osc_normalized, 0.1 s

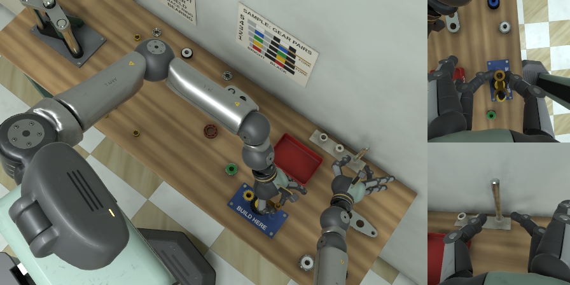R 742 -189 107, 85 31 -42, 34 -94 0, 43, tips 0 -31 145, 23 101 131, 0 29 147, -23 100 132. L 466 -131 173, 1 -44 -90, -100 -3 0, 14, tips 0 18 145, 23 -78 145, 0 -14 147, -23 -78 145. Base. Camera 154 -229 1448, 22 26 -94, 76 -65 0

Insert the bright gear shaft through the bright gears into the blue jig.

[0.025, 0.006, -0.014, 0.000, 0.000, 0.000, 0.34, 0.000, 0.013, 0.001, 0.000, 0.000, 0.000, 0.000, -0.013, 0.000, 0.000, 0.000, 0.000, -0.002, 0.000, -0.020, 0.000, 0.000, 0.000, 0.99, 0.000, 0.000, 0.000, 0.000, 0.000, 0.000, 0.000, 0.000, 0.000, 0.000, 0.000, 0.000, 0.000, 0.000, 0.000]
